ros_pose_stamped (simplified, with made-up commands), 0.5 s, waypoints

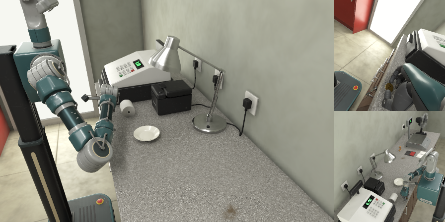R 243 -7 21, -10 -1 -100, -1 100 -1, 10, tips 18 29 107, 18 64 108, 7 44 65, -10 41 58, -21 41 52. Camera 220 -1109 679, 26 82 -50, 95 -31 -2
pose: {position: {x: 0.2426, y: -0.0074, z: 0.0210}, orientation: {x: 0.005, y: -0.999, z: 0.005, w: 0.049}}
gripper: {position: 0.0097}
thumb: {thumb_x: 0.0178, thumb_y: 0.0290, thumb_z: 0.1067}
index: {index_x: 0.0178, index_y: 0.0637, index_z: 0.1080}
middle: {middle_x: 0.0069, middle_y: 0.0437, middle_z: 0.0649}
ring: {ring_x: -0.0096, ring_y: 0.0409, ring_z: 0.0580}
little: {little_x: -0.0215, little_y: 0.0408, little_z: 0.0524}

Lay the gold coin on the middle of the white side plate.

pose: {position: {x: 0.2474, y: -0.0108, z: 0.0237}, orientation: {x: 0.005, y: -0.999, z: 0.005, w: 0.049}}
gripper: {position: 0.0000}
thumb: {thumb_x: 0.0173, thumb_y: 0.0316, thumb_z: 0.1046}
index: {index_x: 0.0187, index_y: 0.0593, index_z: 0.1064}
middle: {middle_x: 0.0067, middle_y: 0.0445, middle_z: 0.0645}
ring: {ring_x: -0.0104, ring_y: 0.0415, ring_z: 0.0574}
little: {little_x: -0.0211, little_y: 0.0406, little_z: 0.0524}
